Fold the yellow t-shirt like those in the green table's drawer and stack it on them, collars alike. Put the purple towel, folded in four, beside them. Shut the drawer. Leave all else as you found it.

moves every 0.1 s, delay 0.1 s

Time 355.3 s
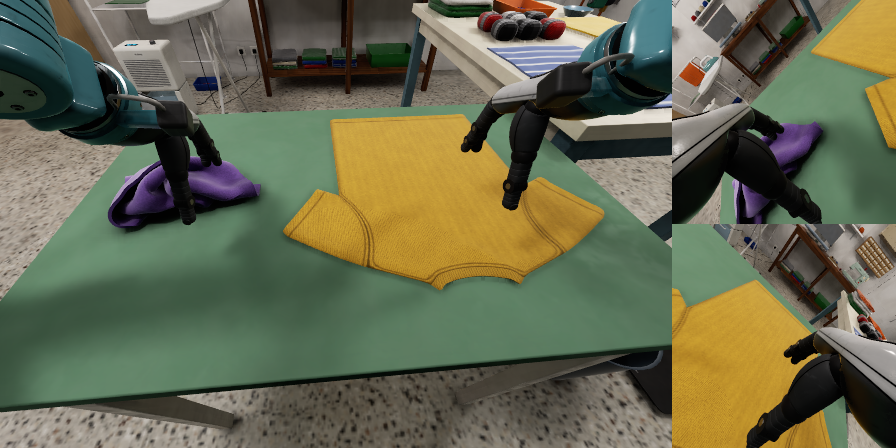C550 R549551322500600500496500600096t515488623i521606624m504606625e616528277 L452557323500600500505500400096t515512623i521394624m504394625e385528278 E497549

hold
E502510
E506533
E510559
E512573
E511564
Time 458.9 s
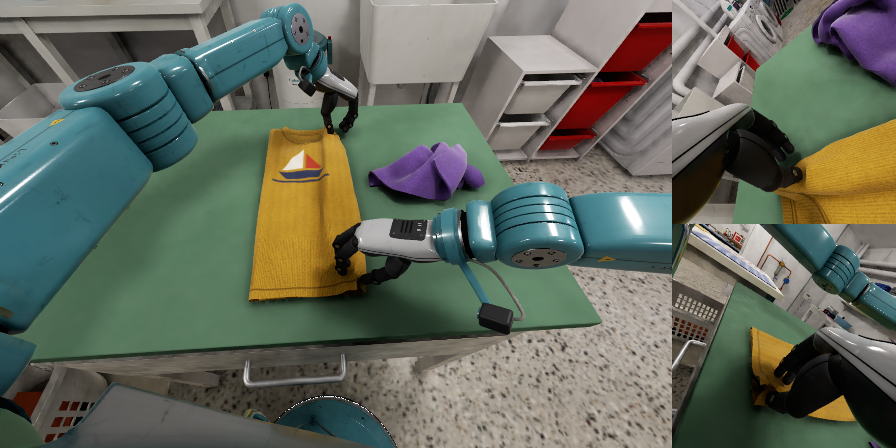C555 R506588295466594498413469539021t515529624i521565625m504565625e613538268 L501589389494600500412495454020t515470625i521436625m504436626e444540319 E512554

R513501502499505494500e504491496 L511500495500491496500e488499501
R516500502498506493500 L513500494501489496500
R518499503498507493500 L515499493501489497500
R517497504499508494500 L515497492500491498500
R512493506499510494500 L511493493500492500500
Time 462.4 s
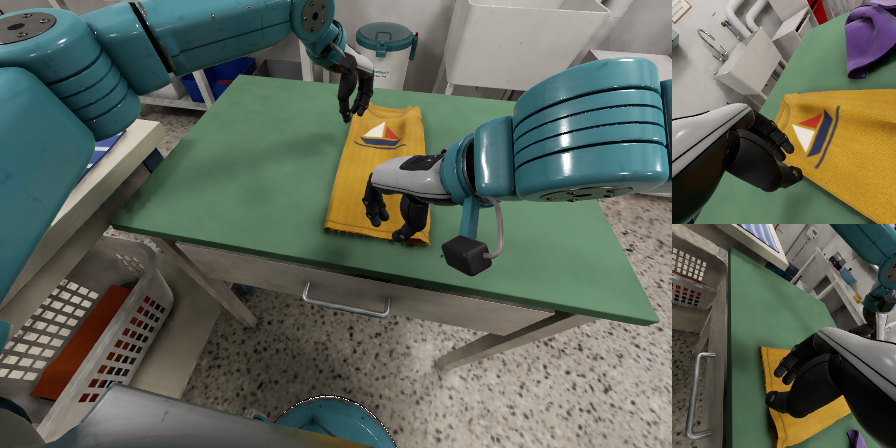C555 R517573306500600500438500579021t515529624i521565625m504565625e605518274 L508574379500600500432500426020t515471625i521436625m504436625e433529319 E512554

E472487
E455478
E454477
hold
hold
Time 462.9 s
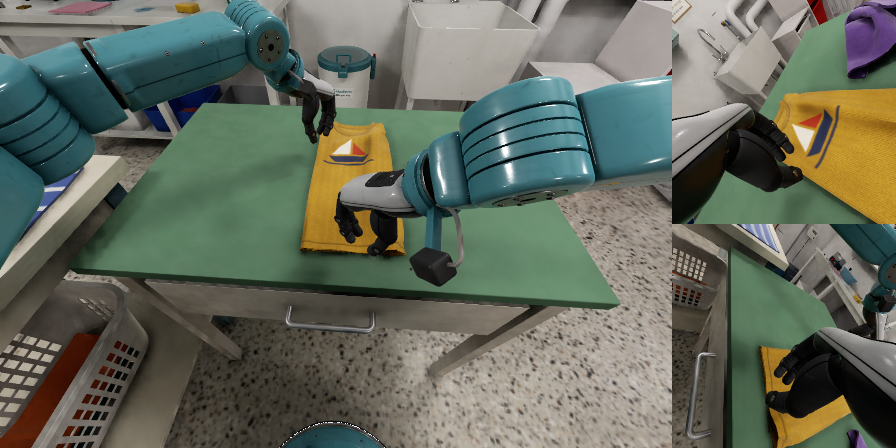C550 R505574307500600500426500567021t515529624i521565625m504565625e597520290 L484575378500600500446500416020t515471625i521436625m504436625e420530306 E502550

hold
hold
hold
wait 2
R503501511500502500500t500495500i500505500m500505500 L500501498t500504500i500496501m500496500
R506501523500505500500t500489500i500510500m500510500 L500502496500499500500t500509500i500491501m500491500
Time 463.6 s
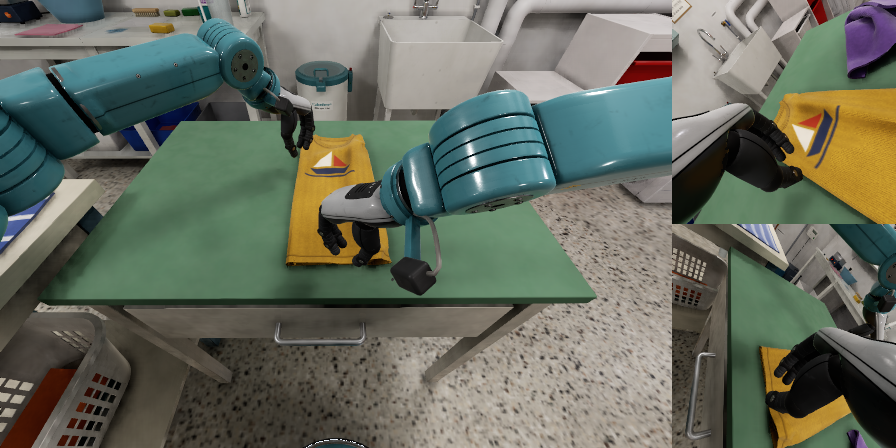C549 R503574307500600501424500565021t515529624i521565625m504565625e595520293 L480575377500600500448500414020t515471625i521436625m504436625e417531303 E500549

R509502533500508500500t500488500i500512500m500511500 L501503495500498500500t500512500i500488500m500488500
R510503539500509500500m500508500 L501503495500497500500
R511503543500510500500 L501504494m500495500
R512503543500510500500 L500504493500498500500
R511503543500510500500e498502502 L500504493500498500500
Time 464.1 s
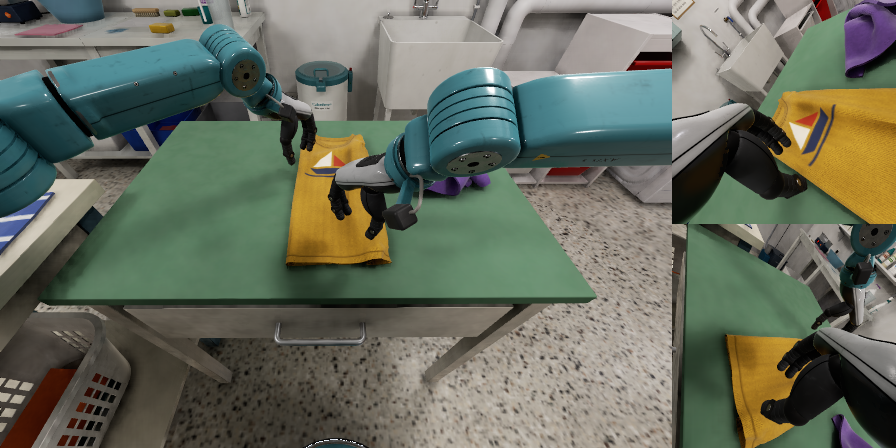C549 R508575327500600500435500576046t515517624i521577625m504577625e596523293 L480577374500600501451500413045t515483625i521423625m504423626e415531302 E500549

R511503543501510500500e493501504 L500504494500498500500
R511502543501510500500 L501505494499497500500
R511503543500510500500 L501505495
R511505543501510500500 L501504495500498500500
R510508541501510500500 L500506495500497500500
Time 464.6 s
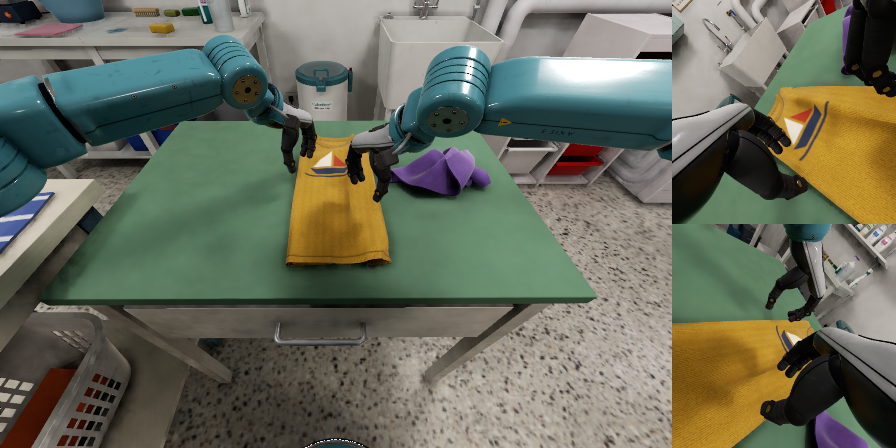C549 R515577350500600499451501587046t515516624i521578625m504578625e591525296 L480579371500600500455500411045t515483625i521423625m504423626e413531302 E500549

R507515538501507500500 L500512495
R504522534 L500518496
R502522524501501500500 L500517498
R500516514 L500513499
R500508506
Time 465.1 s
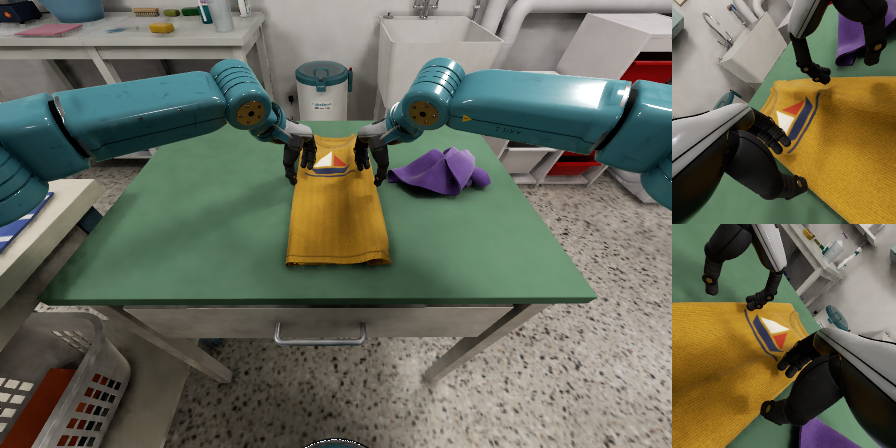C549 R518586367500600500458500591046t515516624i521578625m504578625e584531299 L480586369500600500457500410045t515483625i521423625m504423626e412535302 E500549

hold
R500501500500500500500 L500500500
hold
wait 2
L500501500
R500502500 L500502500
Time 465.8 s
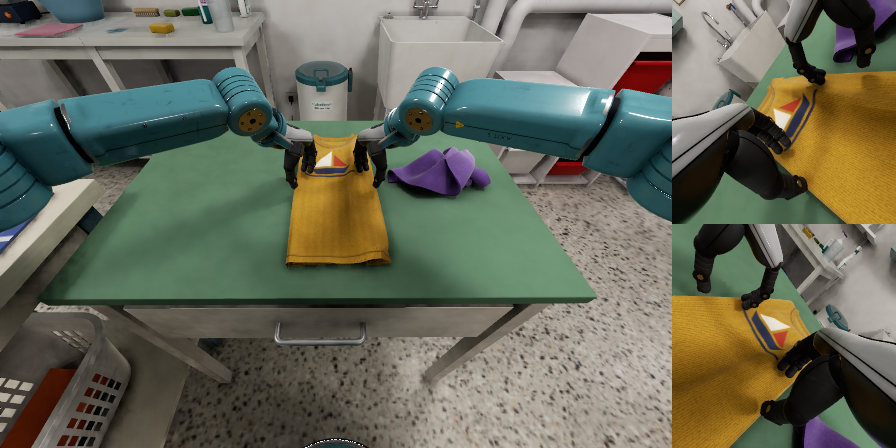C549 R518588368500600500458500591046t515516624i521578625m504578625e584532300 L480588369500600500457500410045t515483625i521423625m504423626e412535302 E500549

R500503500 L500503500
R500504500 L500504500
R500504500 L500504500
R500504500 L500504500
R500503500 L500503500
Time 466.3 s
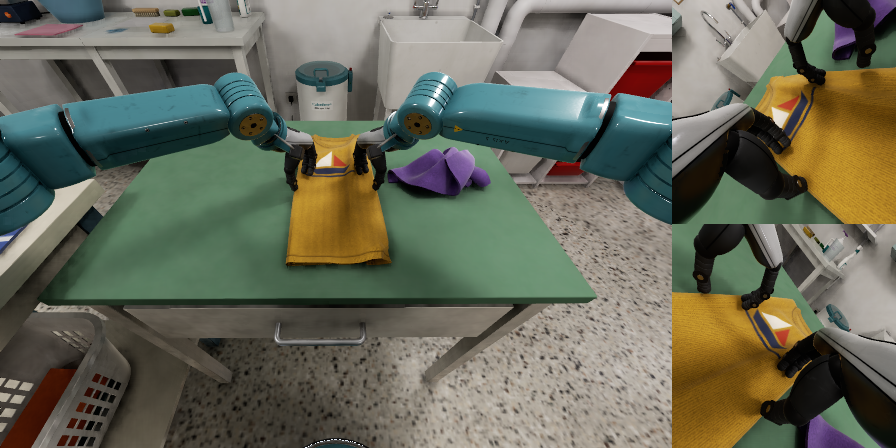C549 R518590368500600500458500591046t515516624i521578625m504578625e584533300 L480589369500600500457500410045t515483625i521423625m504423626e412536302 E500549

R500503500 L500503500
R500503500 L500504500
R500504500 L500504500
R500504500 L500503500
R500504500 L500503500
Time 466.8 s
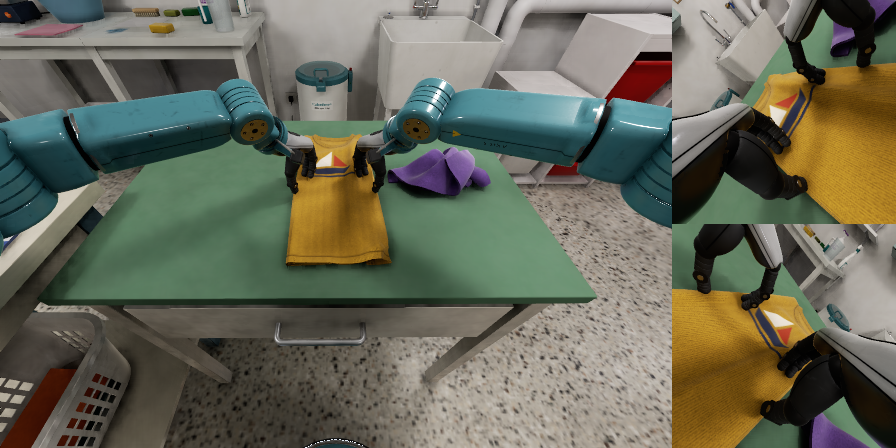C549 R518591368500600500458500591046t515516624i521578625m504578625e584534300 L480591369500600500457500410045t515483625i521423625m504423626e412537302 E500549

R500503500 L500504500
R500504500 L500504500
R500504500 L500504500
R500504500 L500504500
L500504500
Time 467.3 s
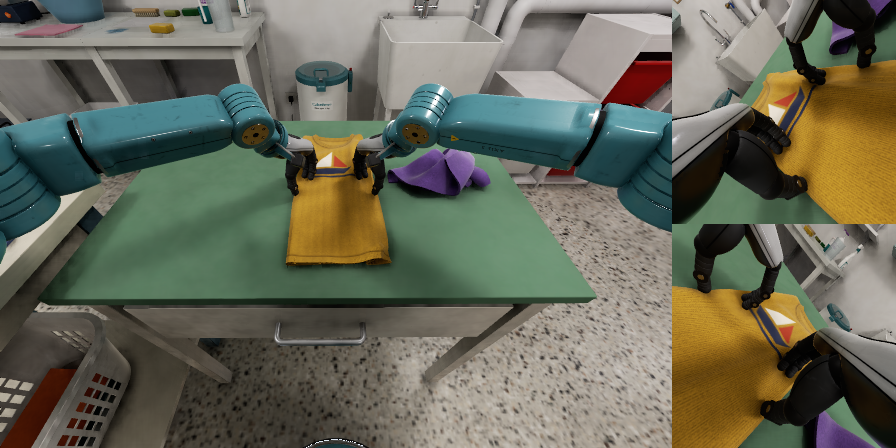C549 R518593369500600500458500591046t515516624i521577625m504578625e584535300 L480593369500600500457500410045t515483625i521423625m504423625e412538302 E500549

R500503500 L500504500i500499500
R500504500 L500504500m501499500
Ri501500500 Lt501501499
R500504500 L500505500
hold
Lm500498501
Li500498501
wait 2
Lm500498501
R500504500t500505500i500495500m500495500 Lt500495501i500506500m500504501
R500504501 L500505501
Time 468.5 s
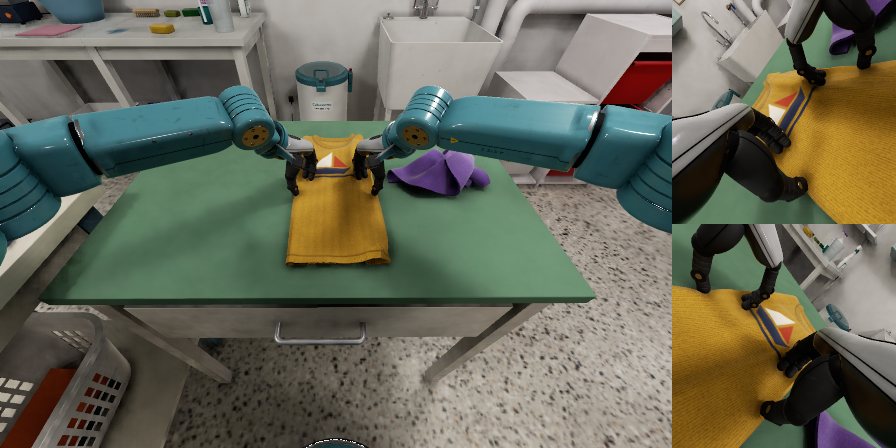C549 R518593369500600501458499591046t515516624i521577625m504577625e584535300 L480593369500600501457501410046t515484624i521424626m504423625e412538302 E500549

R500504502m500495500 L500505502i500506500m500505500
R501504502t500504500i500496500m500495500 L499505502t500495500i500507500m500506500
R501505502i500496500m500495500 L499505502t500494500i500507500m500505500
R501505503t500503500i500496500m500495500 L499505502i500507500m500505500
Rt500504500i500496500m500495500 L499505502t500494500i500508500m500505500
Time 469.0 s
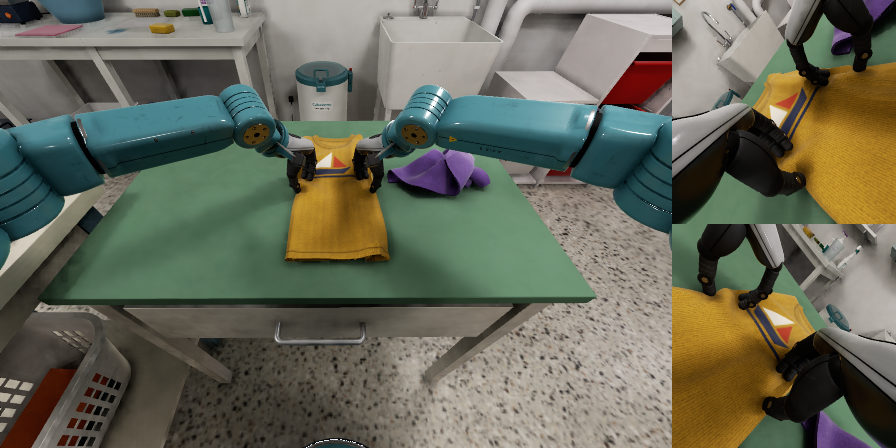C549 R518593370499600501458499591033t515522624i521571625m504569625e583535301 L481593370500600501457501410030t515476625i521432626m504431625e413538302 E500549

R501505502i500496500m500495500 L499505502t500494499i500508499m500505500
R501505503t500504500i500496500m500495500 L499505502t500494499i500508499m500505500
Rt500504500i500496500m500495500 L499506502t500495500i500508499m500505500
R502505502t500504500i500497500m500495500 L499505502m500505500
R502505503t500504500i500497501m500495500 L498505502t500496500i500506500m500505500
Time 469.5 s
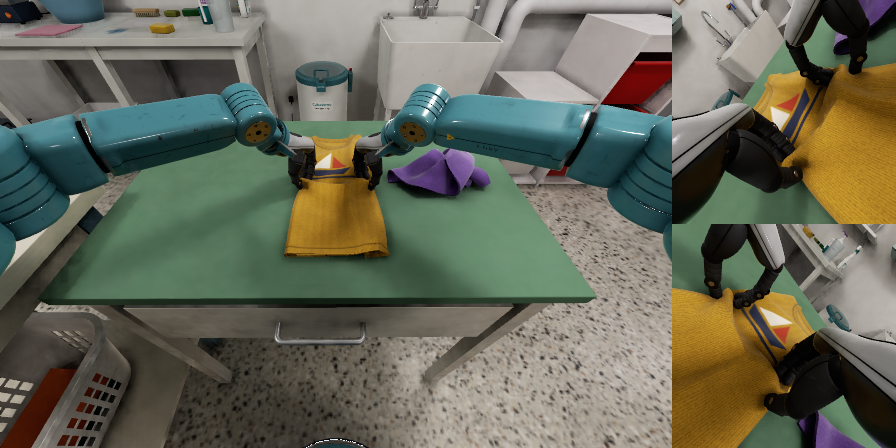C549 R517593371499600501458499591022t515527624i521566625m504562625e582536301 L481593372500600501457501410014t516469625i522441626m504439625e414539303 E500549

Rt500504500i500497501m500495500 L498505502t499494500i499506500m500505501
R502505503t500504500i500497501m500495500 L498506502t499494499i499507499m500505500
R502505503t500505500i500495500m500494500 L498506503t500494500i500508499m500505500
R502505503t500505500i500494500m500494500 L498506503t500493499i500507498m500506499
Rt500505500i499494500m500494500 Lt500498499i500501499
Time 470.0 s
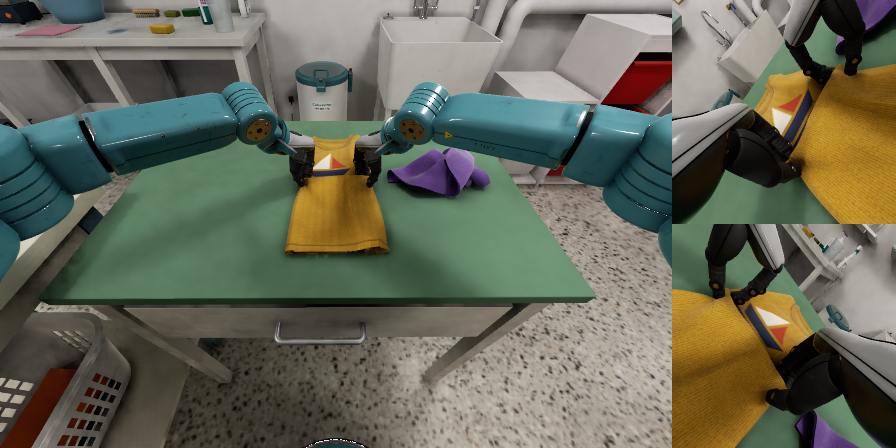C549 R517593373499600501458499591010t515533625i522559626m504555626e581536301 L481593373500600501457501410004t516466625i522448626m504446626e415539303 E500549

R502506501t500506500i499494500m500493499 L498505501m500505500
Rt500506500i500494500m500493499 Lt500489497i499505498m500502499
R502506500t500508499i500494499m500495499 Lt501478493i498512496m500505497
Rt500511497i499493498m500495498 Lt502469488i498519492m500507495
R502505500t501523492i498486494m501491495 Lt503468486i498520490m500509495
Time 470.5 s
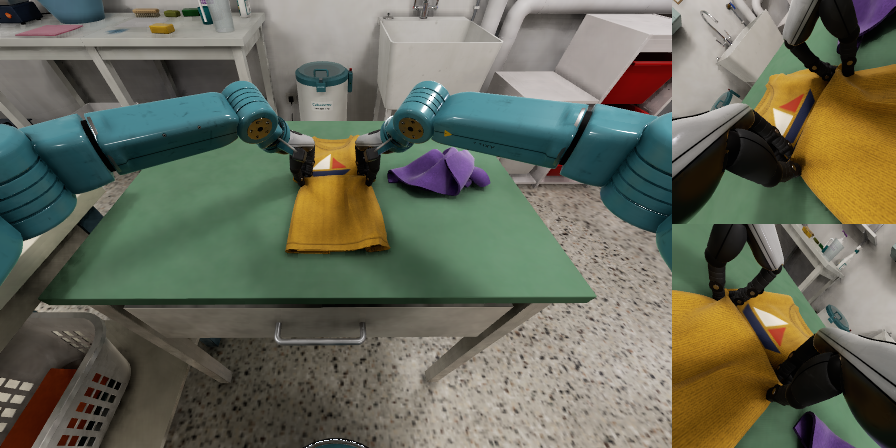C549 R517593373499600501458499591003t516535626i521554626m504550627e581536301 L481593373500600500457500410001t516465625i521449626m504448625e416539303 E500549

Rt503532486i498479491m501487493 L498506501
Rt504534485i498478490 Li499520490m501508496
Rm500486492 Lt503468486
hold
hold
